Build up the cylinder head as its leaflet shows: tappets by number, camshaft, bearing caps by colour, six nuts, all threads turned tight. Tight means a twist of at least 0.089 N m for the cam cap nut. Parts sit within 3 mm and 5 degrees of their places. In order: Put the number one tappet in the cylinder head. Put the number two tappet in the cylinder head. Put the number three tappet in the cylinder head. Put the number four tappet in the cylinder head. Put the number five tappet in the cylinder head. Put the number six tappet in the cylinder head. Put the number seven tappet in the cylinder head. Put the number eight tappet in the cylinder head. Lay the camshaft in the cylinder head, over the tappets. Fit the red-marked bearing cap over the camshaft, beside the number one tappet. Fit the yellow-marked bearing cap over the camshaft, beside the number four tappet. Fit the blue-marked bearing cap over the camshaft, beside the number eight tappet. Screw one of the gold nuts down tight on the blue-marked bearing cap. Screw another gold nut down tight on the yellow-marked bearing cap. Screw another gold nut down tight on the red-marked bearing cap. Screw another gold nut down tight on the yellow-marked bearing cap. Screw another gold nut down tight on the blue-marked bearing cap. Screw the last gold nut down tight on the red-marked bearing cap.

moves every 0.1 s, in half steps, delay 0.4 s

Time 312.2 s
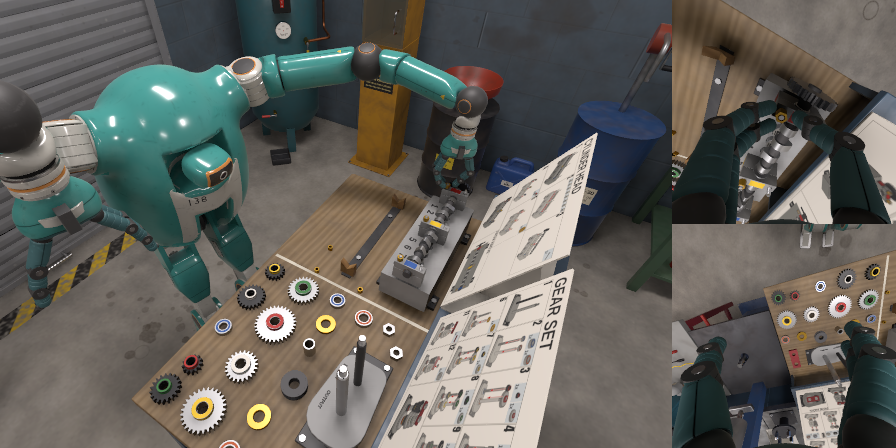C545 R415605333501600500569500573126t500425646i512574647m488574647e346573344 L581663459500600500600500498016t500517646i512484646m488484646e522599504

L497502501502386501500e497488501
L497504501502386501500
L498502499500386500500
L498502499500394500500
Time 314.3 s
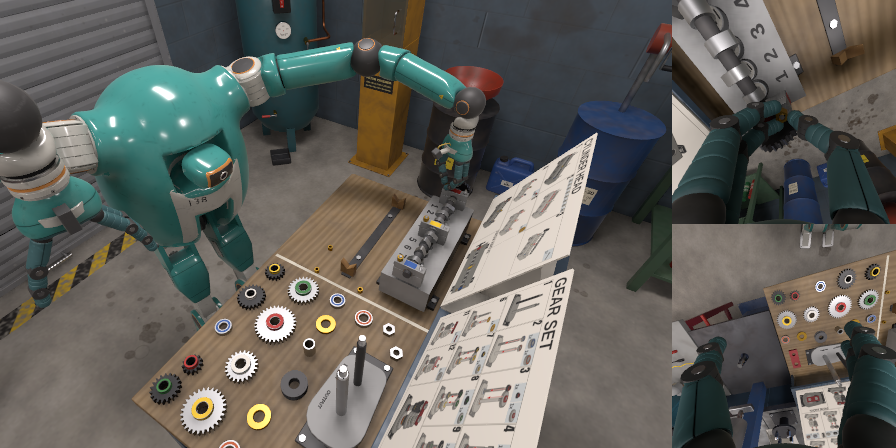C545 R415605333501600500569500573126t500425646i512574647m488574647e346573343 L580664459500600500462500592004t500512645i512489647m488493647e521596504

L501500498498618499500
L501500498498618499500t500491496
L500500500498618499500
L500500500501620498500
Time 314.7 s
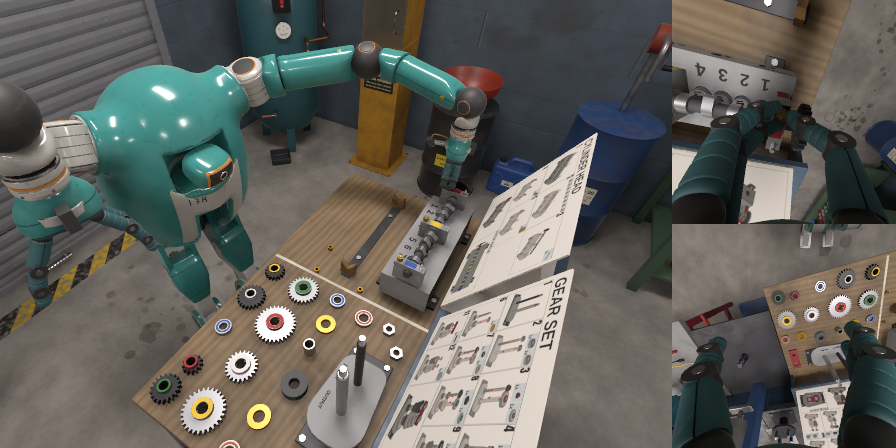C545 R415605333501600500569500573126t500425646i512574647m488574647e346573343 L581664459500600500547500588001t500510645i512490646m488492646e522598504

L500500500501620498500
L500500500500618500500
L499500502500618500500
L499500502498620499500e499498502
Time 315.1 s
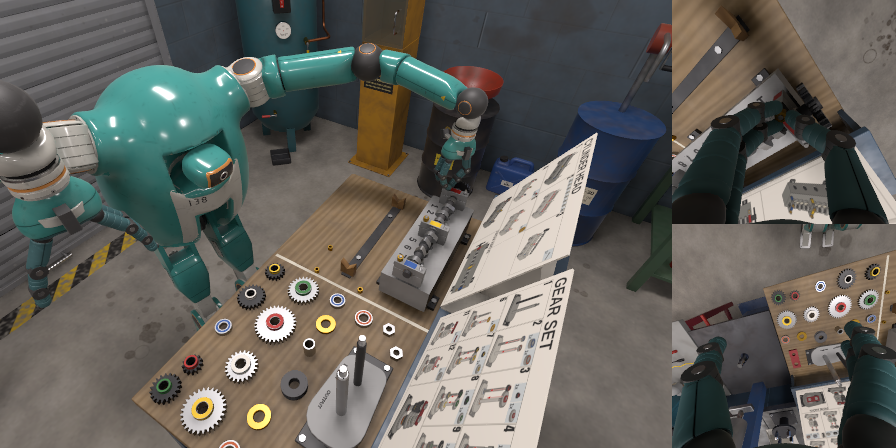C545 R415605333501600500569500573126t500425646i512574647m488574647e346573343 L581664459500600499598500519001t500509646i512490646m488492646e522599504

L499500502498618499500
L498500504499618497500
L500500504499618497500
L500500504500618500500
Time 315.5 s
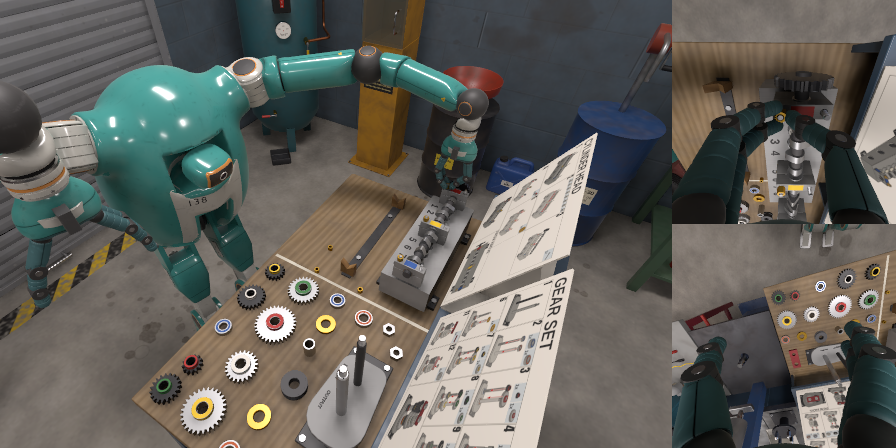C545 R415605333501600500569499573126t500425646i512574647m488574647e346573343 L581664458500600500576500435001t500509646i512490646m488492646e522601503

L500500504500618500500
L502500505499618497500
L502500505499618497500
L503498504498618499500m500505498
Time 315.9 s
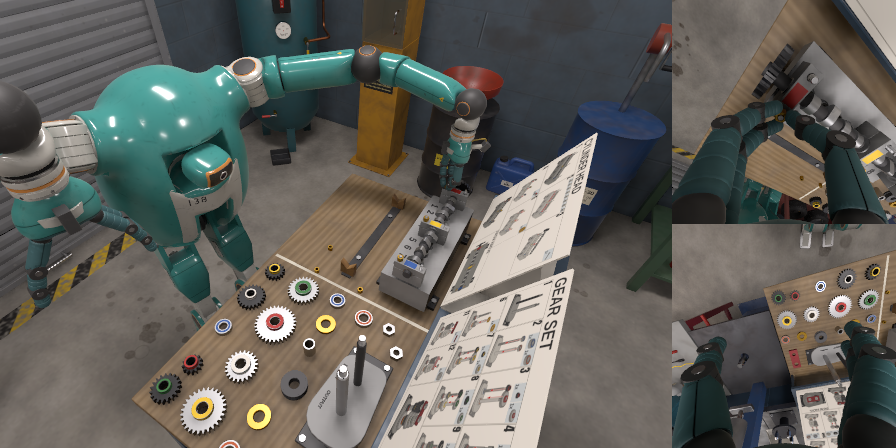C545 R415606333501600500569499573126t500425646i512574647m488574647e346573344 L580664457500600500496500400001t500510646i512490646m488492646e522601504

L503500504498618499500e500496500
L503500504499620497500
L503498504499618497500
L504498502500610500500
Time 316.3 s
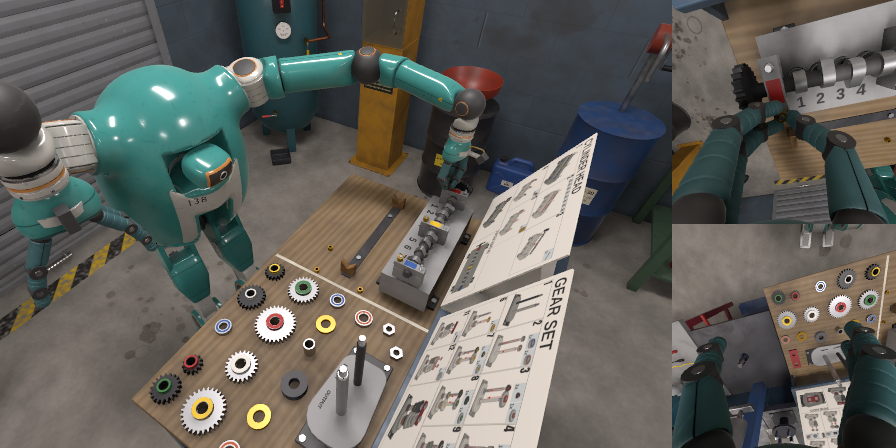C545 R415605333501600500569499573126t500425646i512574647m488574647e346573344 L580664458500600500420500440001t500510646i512491646m488493646e522602505

L504498502500568500500
L503498499498524499500
L503498499
hold
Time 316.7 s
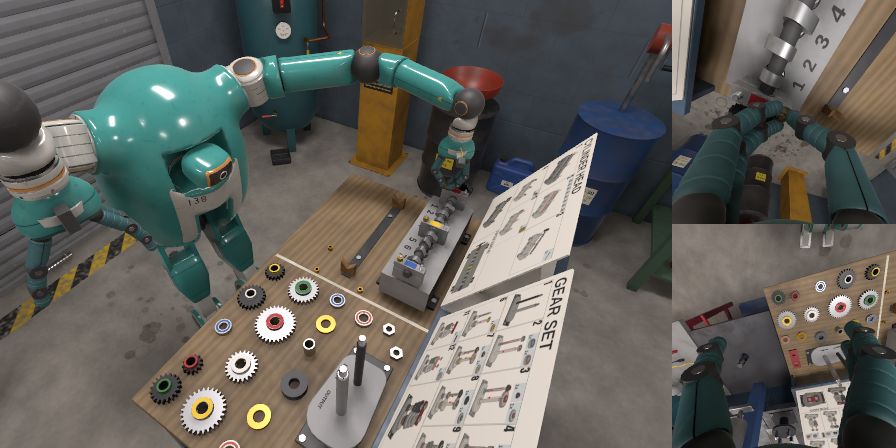C545 R415605333501600500569500573126t500425646i512574647m488574647e346573344 L580664459500600500403500525001t500510646i512491646m488493646e522602506

L503498499501492498500t500492497i500504499m500504499
L503498499501452498500t500497499i500501500m500501500
L504498497500408500500t500501500i500499500m500499500
L504498497500388500500t500502500i500498500m500498500
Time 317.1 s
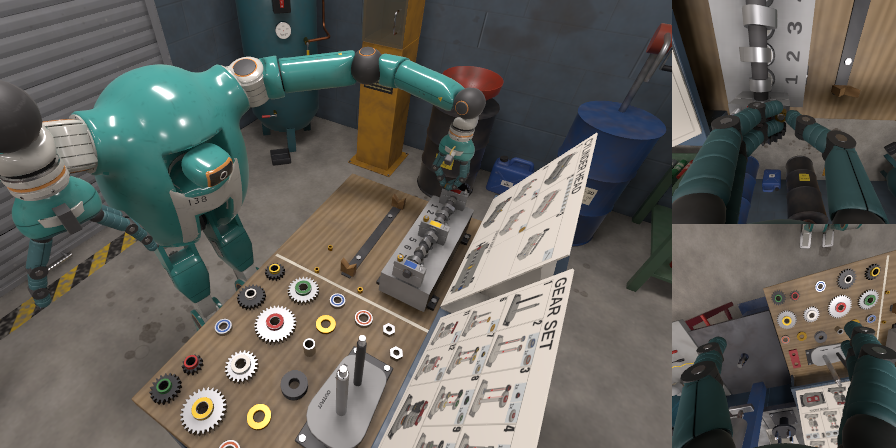C545 R415605333501600500569500573126t500425646i512574647m488574647e346573344 L580664459500600500416500554001t500510646i512491646m488493646e522602506

L504498497502384501500t500503500i500496500m500497500
L502496496502384501500t500503500i500495500m500496500
L501496498500386500500t500504499i500494500m500494500
L503498499500386500500i500497500e499490497
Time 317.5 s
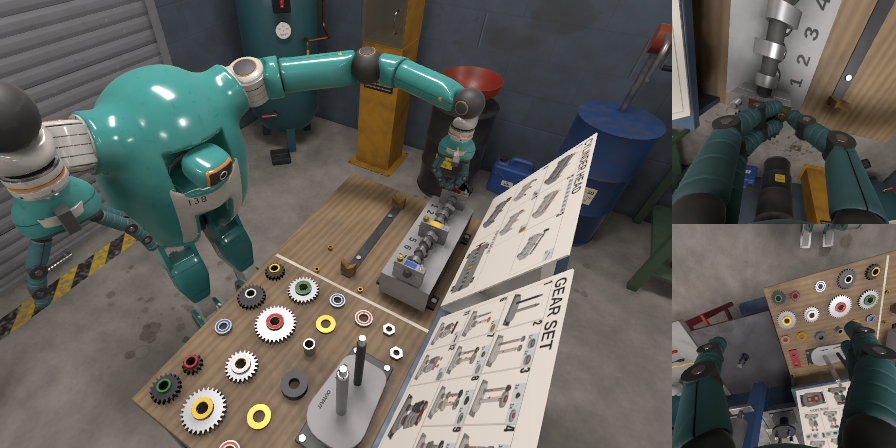C545 R415605333501600500569500573126t500425646i512574647m488574647e346573344 L580664459500600500403500523003t500511646i512490647m488492647e522602506

L503500499502386501500t500502499
L501500498502386501500
L502500501502386501500
L502498501500386500500
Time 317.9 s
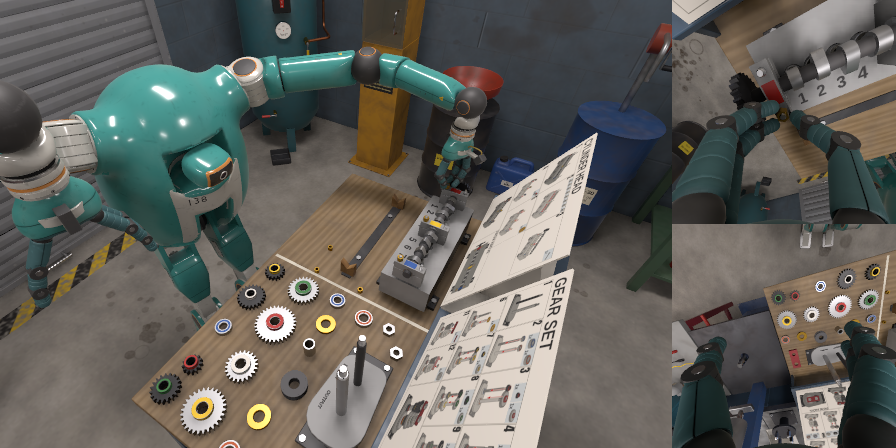C545 R415606333501600500569500573126t500425646i512574647m488574647e346573344 L580664458500600500420500440012t500516646i512486646m488487647e522602505

L502500501500386500500
L502500501502386501500
L502500501502386501500
L501500503500386500500
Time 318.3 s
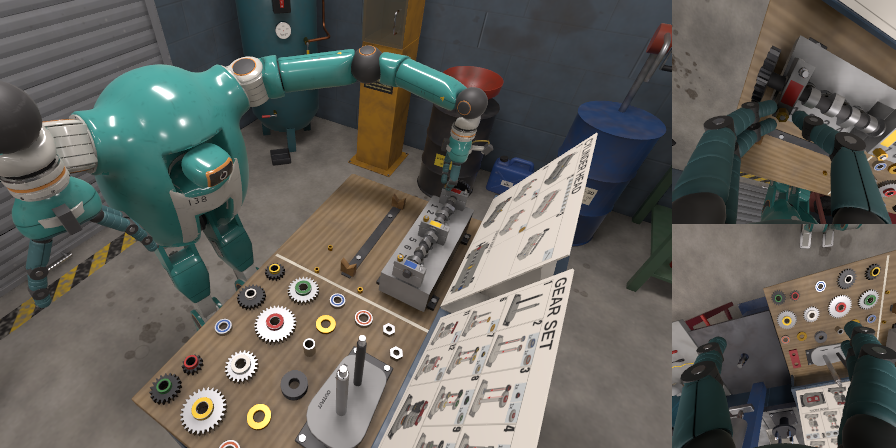C545 R415606333501600500569500573126t500425646i512574647m488574647e346573344 L581664458500600500494500400016t500518645i512484646m488484647e522600504

L501500503500386500500e499490502
L501500503502386501500
L499500502502386501500
L497500501502386501500
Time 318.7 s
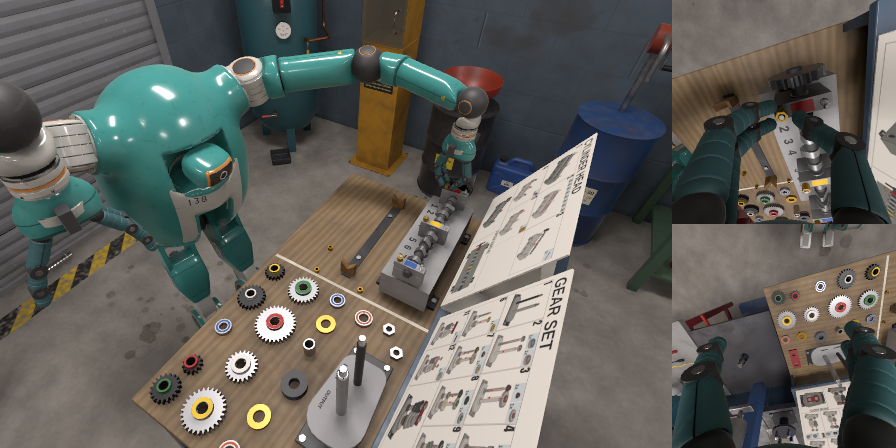C545 R415605333501600500569500573126t500425646i512574647m488574647e346573344 L581664458500600500572500431016t500518645i512484646m488484647e522600503

L499500502500386500500
L499500502500386500500
L497500501499388502500
L497502501501386503500
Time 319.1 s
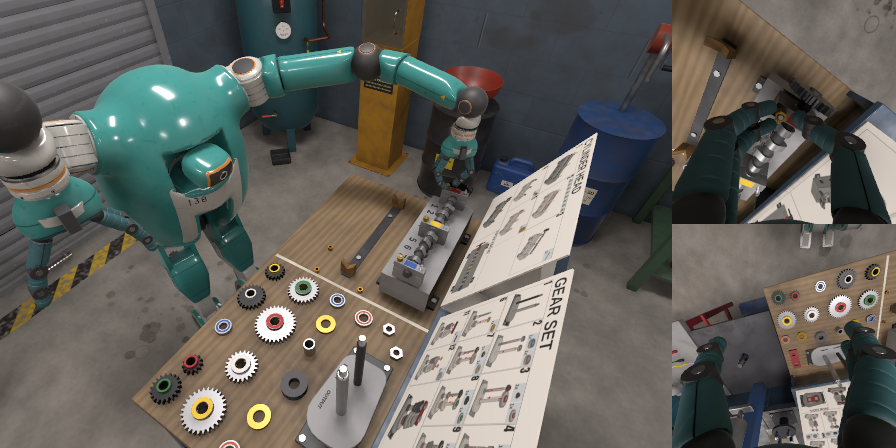C545 R415606333501600500569500573126t500425646i512574647m488574647e346573344 L581664459500600500600500509016t500518645i512484646m488484647e522599504

L497502501502386501500
L498502499502386501500e496488498
L498502499500394500500
L498502499500434500500
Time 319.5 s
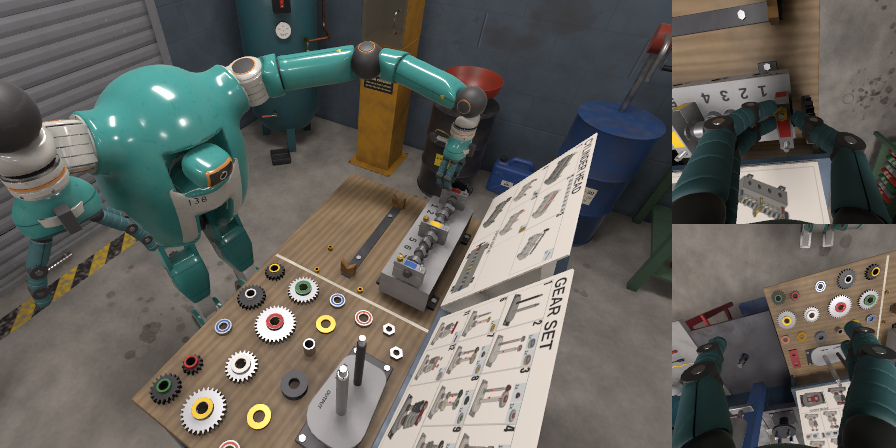C545 R415605333501600500569500573126t500425646i512574647m488574647e346573344 L581664459500600500558500581016t500518645i512484646m488484647e522598504

L500502500500476500500
hold
hold
L495500497500484500500t500496500i500504500m500505499
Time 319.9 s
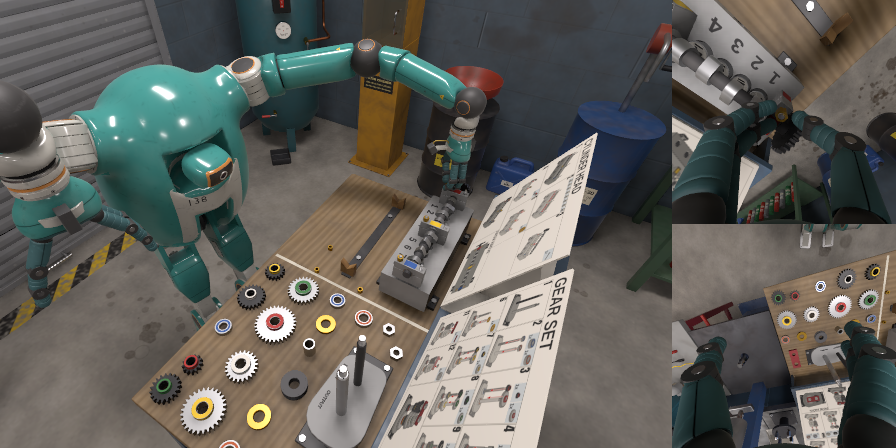C545 R415605333501600500569500573126t500425646i512574647m488574647e346573344 L580664459500600500478500598016t500518645i512484646m488484647e521596504

L490500493500468500500i500505500m500506499
L494500495502466501500t500495500m500506500
L497500496501472503500t500495500i500505500m500499500
Lt500501500i500505500m500500499
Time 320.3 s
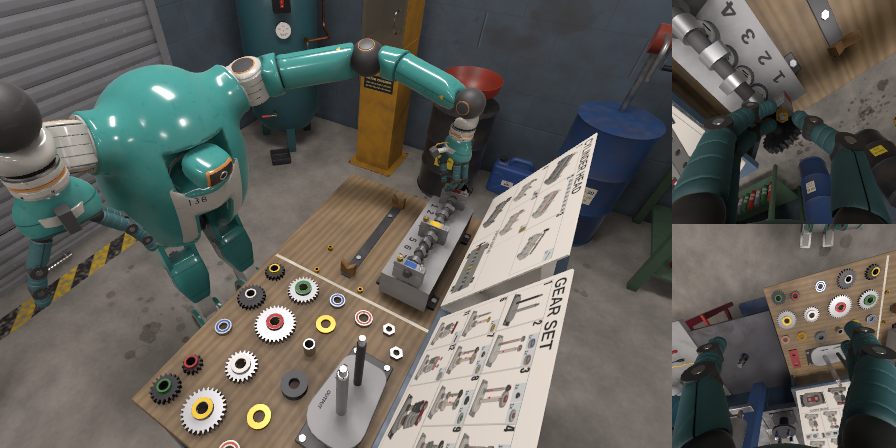C545 R415605333501600500569500573126t500425646i512574647m488574647e346573344 L580664459500600500468500595016t500518645i512484646m488484647e521596504

L498500499500500500500t500501500i500505500m500500499
Li500505500
L500500500500510500500t500495499i500501499m500503499
L498500504498546499500t500493498i500501499m500505499
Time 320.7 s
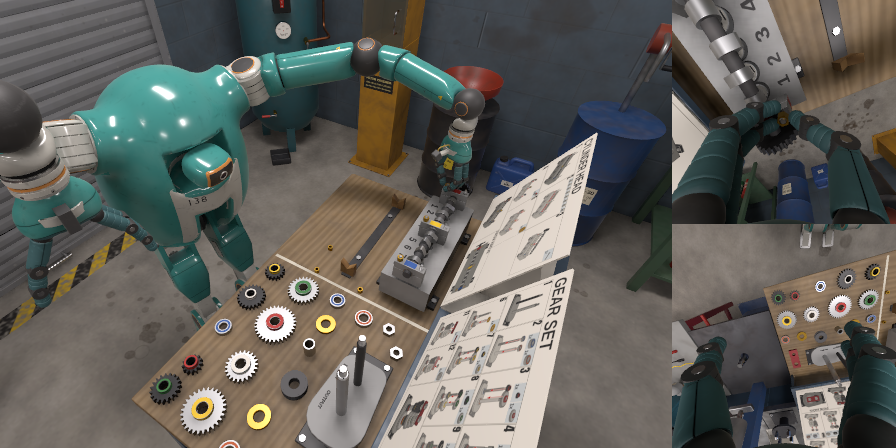C545 R415605333501600500569500573126t500425646i512574647m488574647e346573344 L579664458500600500447500585008t500514646i512489647m488487647e521596504

L499500506498586499500
L501500507498602499500i500501499m500506498
L502500505500606500500t500495498i500502499m500507498
L502500505500606500500t500495498i500503499m500508497
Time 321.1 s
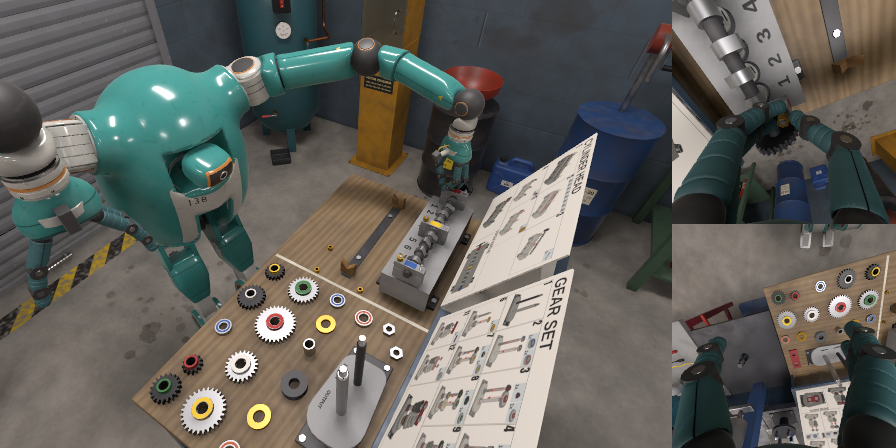C545 R415605333501600500569500573126t500425646i512574647m488574647e346573344 L579664458500600500449500586007t500514646i512494646m488486647e521596504

L502500505498606499500t500494498i500503499
L504500506498608499500t500493497i500503499m500509497
L505500504498608499500t500492496i500503498m500510496
L505500504500608500500i500502499e499500497
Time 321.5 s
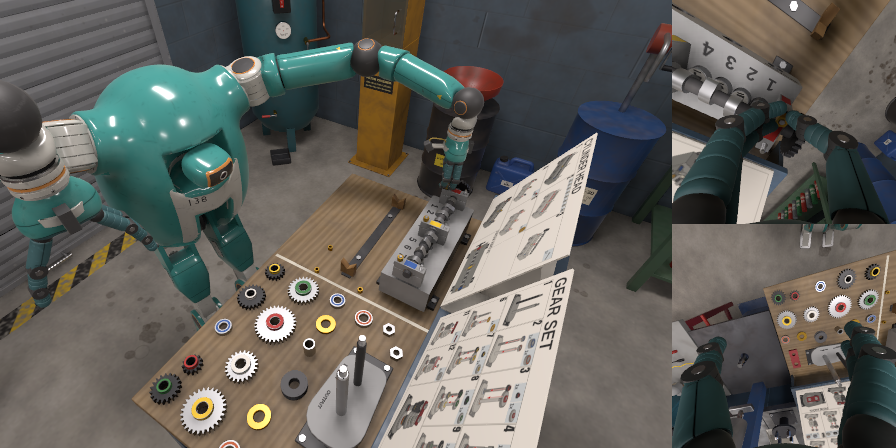C545 R415605333501600500569500573126t500425646i512574647m488574647e346573344 L579664459500600500518500598002t500510645i512495645m488487647e521597506

L504498502501606498500t500492497i500502499m500511496
L504498502499606497500
L506498501498608499500
L506500501500608500500
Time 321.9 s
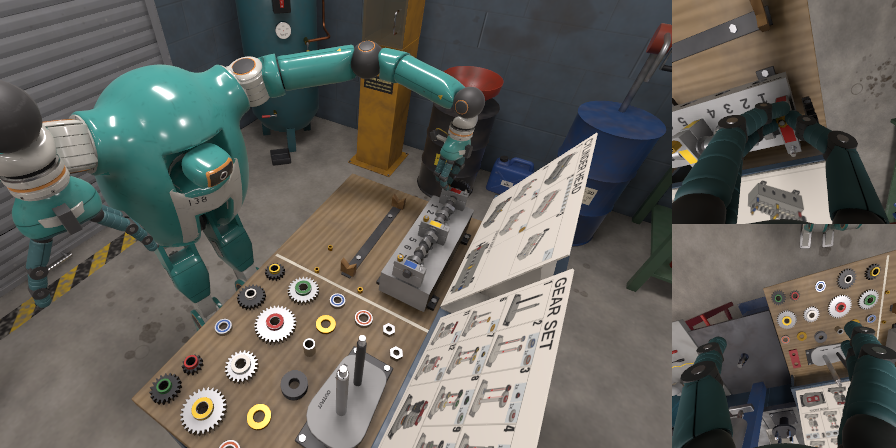C545 R415605333501600500569500573126t500425646i512574647m488574647e346573344 L580664460500600500584500555000t500510645i512498644m488487647e522599506

L504500500500606500500
L504500500498606499500
L505500498498608499500
L504498497499608497500
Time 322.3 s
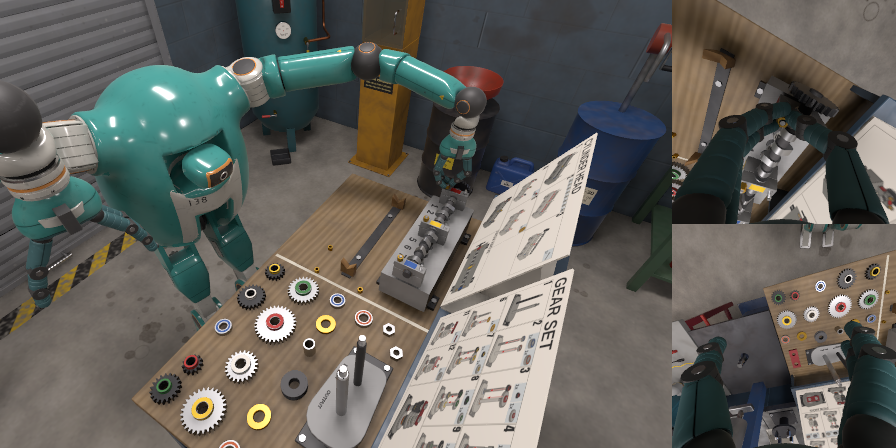C545 R415605333501600500569500573126t500425646i512574647m488574647e346573343 L581664460500600500597500477000t500510645i512499644m488488647e522599505

L502498496499608497500
L502500496500606500500
L501500498500606500500e499498493
L499498497498608499500
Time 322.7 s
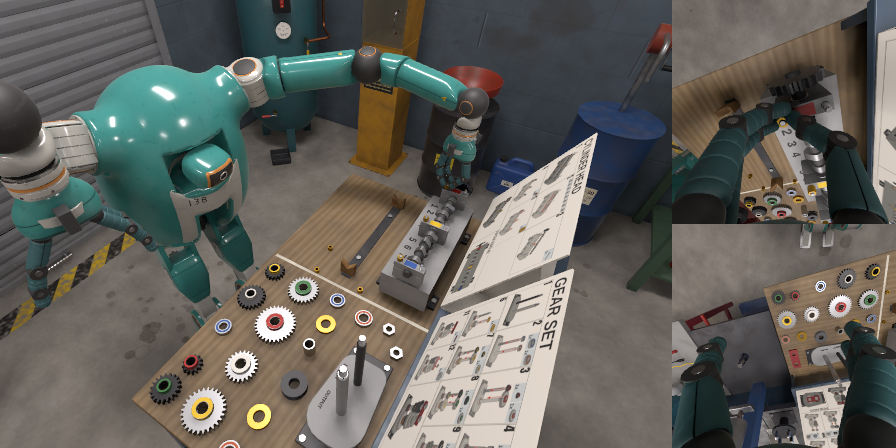C545 R415605333501600500569499573126t500425646i512574647m488574647e346573343 L582664459499600500551500414000t500510645i512499644m488488647e522601504

L499498497498608499500
L498500499498604499500
L498500499499596497500
L498498499499586497500
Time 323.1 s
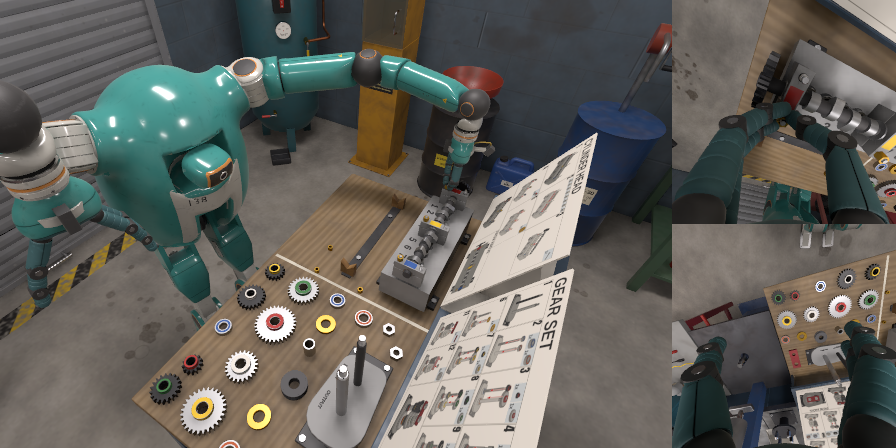C545 R415605333501600500569500573126t500425646i512574647m488574647e346573344 L582664458499600500472500404000t500510645i512499644m488488647e522602502

L498498499498572499500
L500498500500542500500
L502498501500514500500
hold
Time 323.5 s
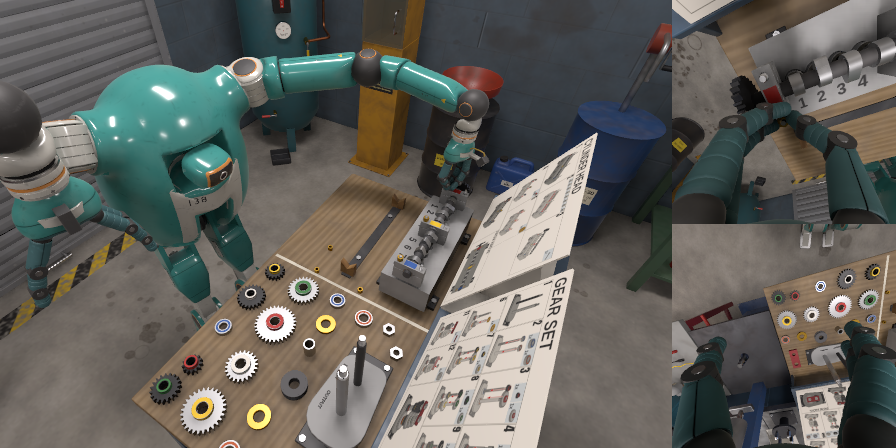C545 R415605333501600500569499573126t500425646i512574647m488574647e346573344 L581664457500600500413500451000t500511645i512499643m488488647e522602503

hold
Lt500493497m500507497
Lt500498499m500502499
Lt500501500i500499500m500499500
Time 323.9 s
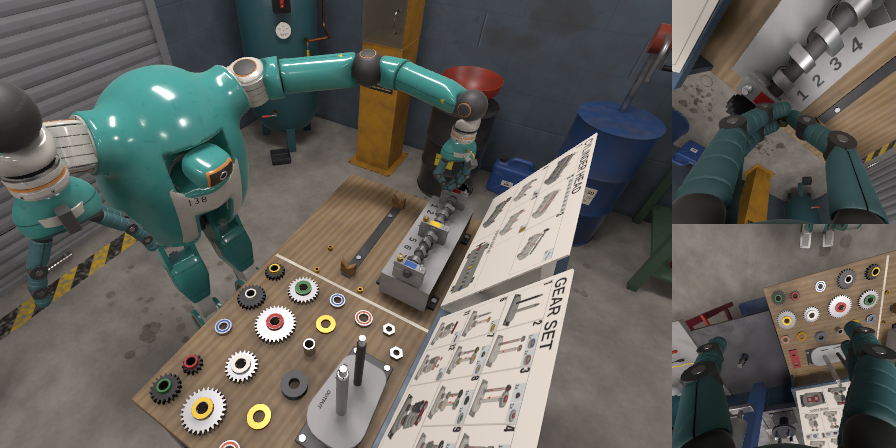C545 R415605333501600500569500573126t500425646i512574647m488574647e346573344 L580664457500600500401500483000t500511645i512499643m488488647e522603503

Lt500502500i500497500m500498500
Lt500503500i500496501m500497500
Lt500504500i500495501m500496500
Lt500505500i500490502
Li500489502
Lt500501500i500491502
hold
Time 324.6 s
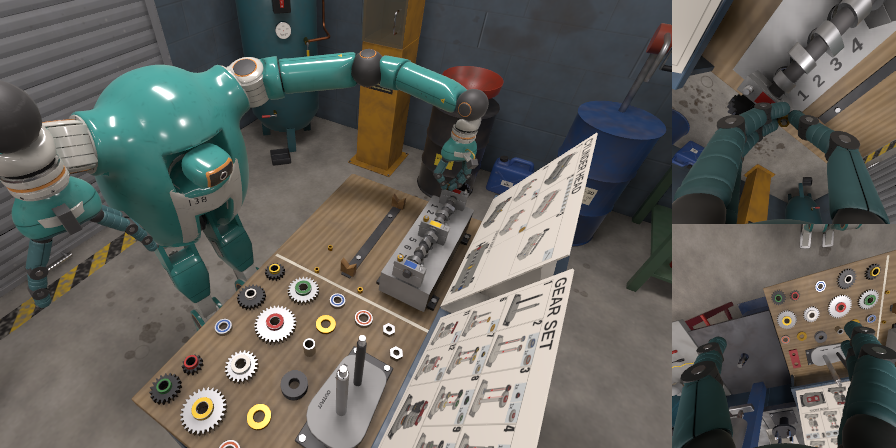C545 R415605333501600500569500573126t500425646i512574647m488574647e346573344 L581664457500600500401500483005t500514646i512497644m488486647e522602503

L500498500i500497501
hold
L500496500500494500500
L502494501500458500500
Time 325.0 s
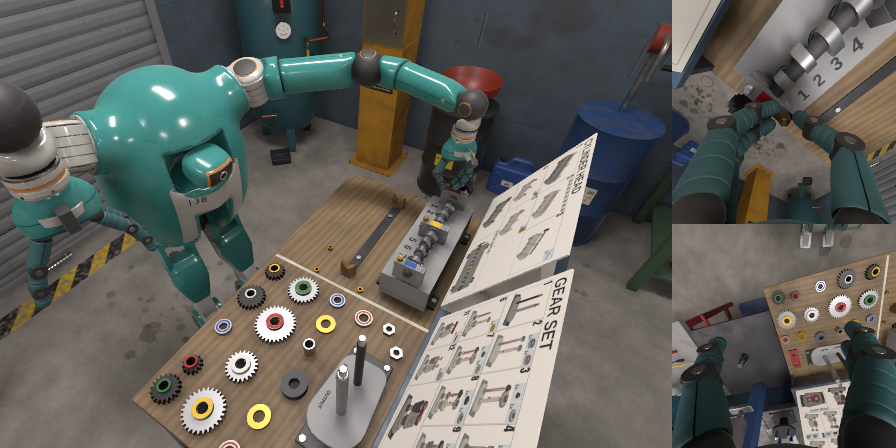C545 R415606333501600500569500573126t500425646i512574647m488574647e346573344 L581664457500600500401500483016t500518646i512487646m488483647e522602503

L504492502500420500500
L505496503502402501500
L505498504502398501500
L505500504502398501500e499492497
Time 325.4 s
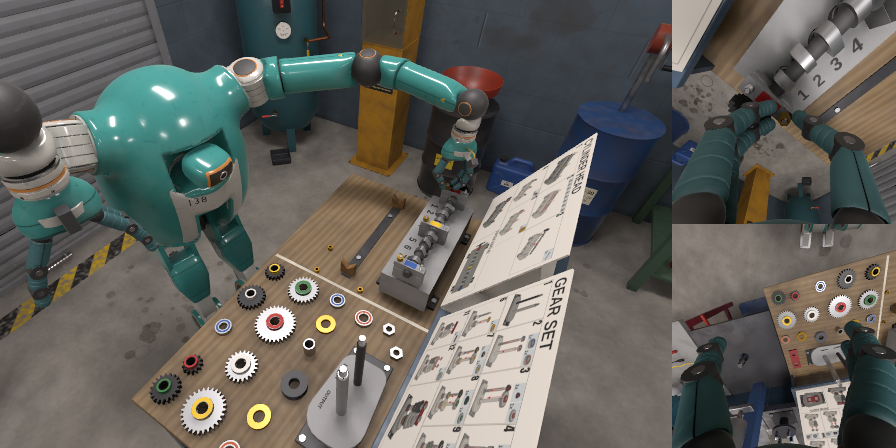C545 R415606333501600500569500573126t500425646i512574647m488574647e346573344 L581664457500600500402500481017t500518646i512484647m488483647e522602503

L503500504502398501500
L502500505500398500500
L502500505500406500500
L500500504502442501500
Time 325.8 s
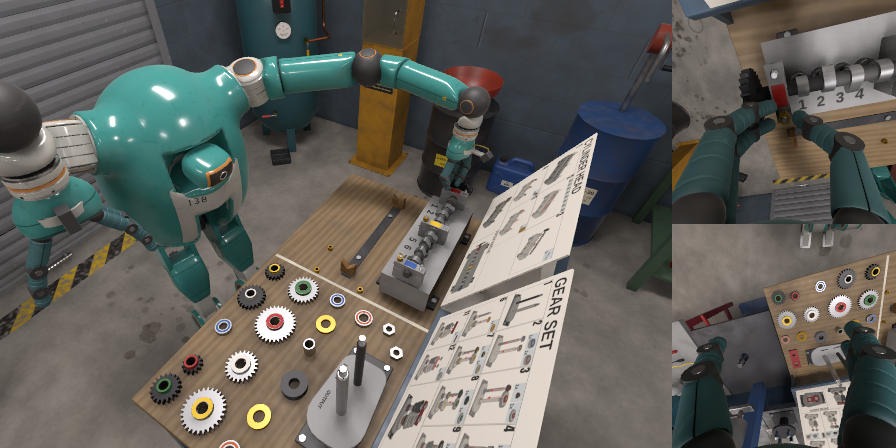C545 R415606333501600500569500573126t500425646i512574647m488574647e346573344 L582663457500600500435500424017t500518646i512484647m488483647e522602503

L499500502502480501500i500499500
L500500500
hold
L500502500498502499500t500495500i500504500m500505500
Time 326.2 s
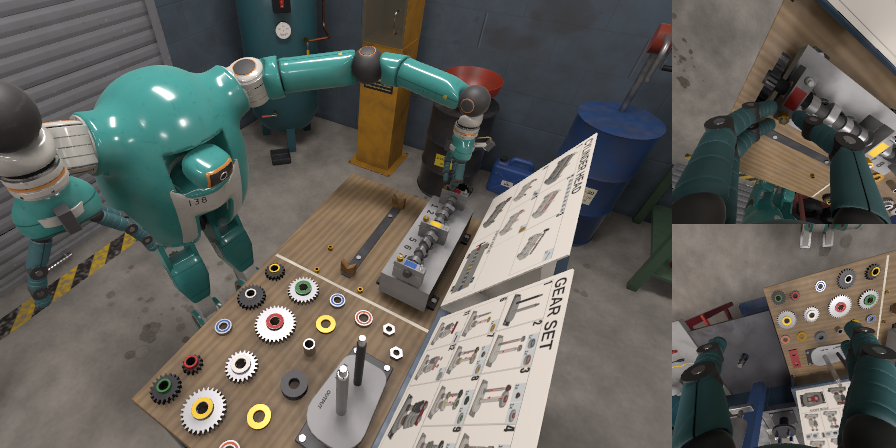C545 R415605333501600500569499573126t500425646i512574647m488574647e346573343 L582663459500600500504500400017t500518646i512484647m488483647e522601503

L498506499498512499500t500494500i500505500m500506500
L497510496500522500500t500494500i500505500m500506500
L499508497500524500500t500494500i500505500m500506500
L499504497500522500500t500500499i500505500m500501499
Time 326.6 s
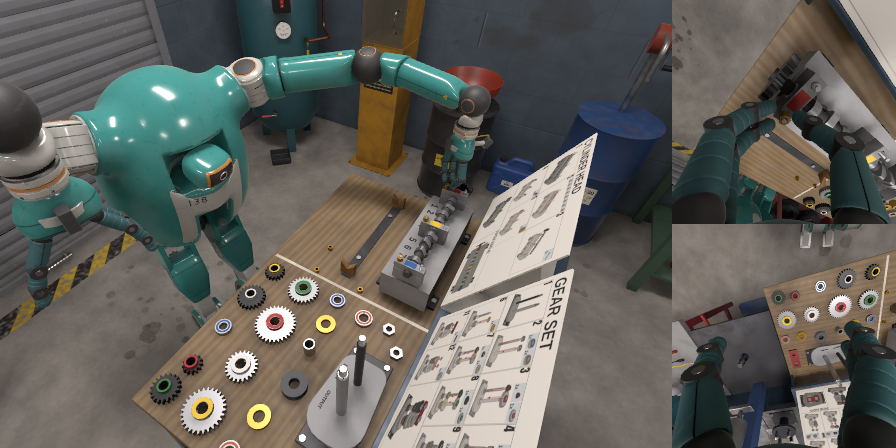C545 R415605333501600500569500573126t500425646i512574647m488574647e346573343 L582663459500600500513500401017t500517646i512484647m488483647e522601503

L500502500500514500500i500505500
Li500505500
Lt500491497i500503498m500507498
Lt500485495i500507496m500511497
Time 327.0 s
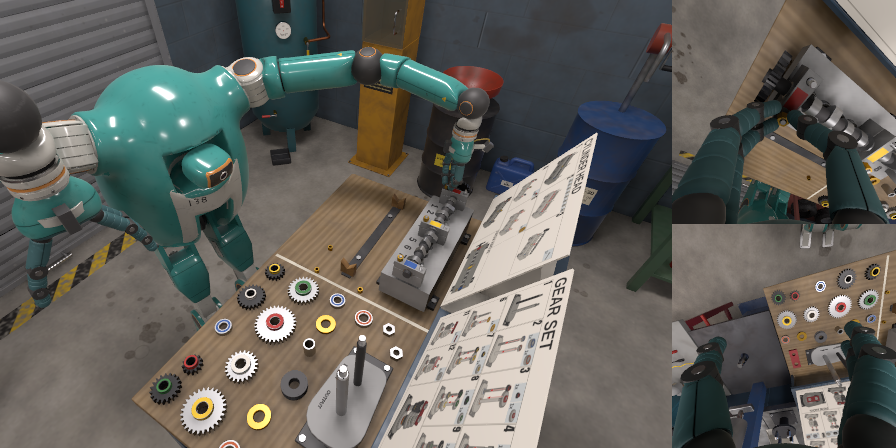C545 R415605333501600500569499573126t500425646i512574647m488574647e346573343 L582664458500600500498500400006t500512647i512490647m488487648e522601503

Lt500481491i500510494m500515494
Lt500483492i500508496m500516494
Lm500517493
hold
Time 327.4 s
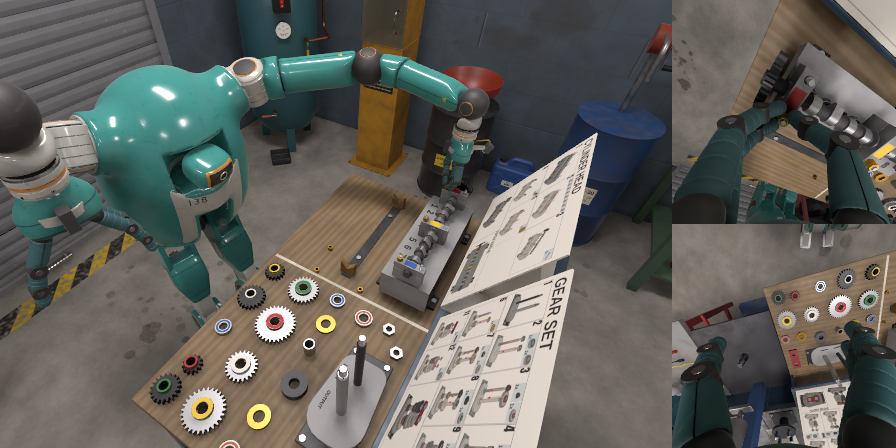C545 R415606333501600500569500573126t500425646i512574647m488574647e346573343 L582664458500600500494500400003t500512645i512495646m488488647e522601503

Li500503499
hold
hold
L501500503500506500500
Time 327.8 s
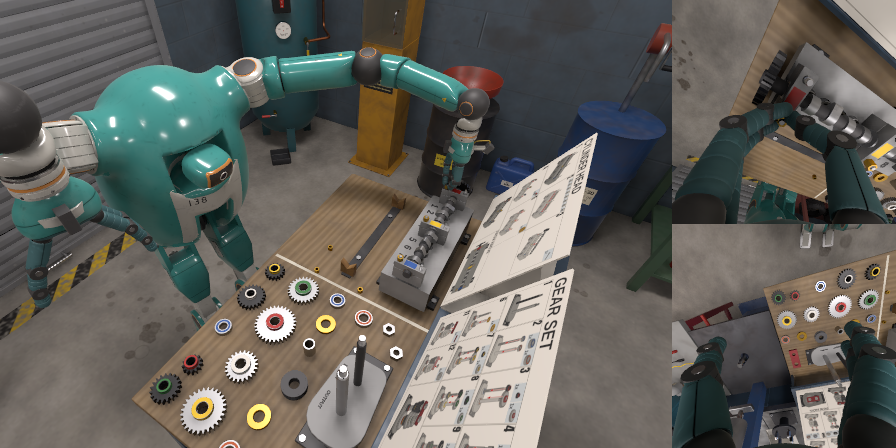C545 R415606333501600500569499573126t500425646i512574647m488574647e346573343 L582664458500600500494500400000t500509645i512501643m488487647e522601503

L500500500500540500500
L498500499501578498500
L498500499499596497500
L498500499498600499500
L496500498500602500500
L496502498500600500500
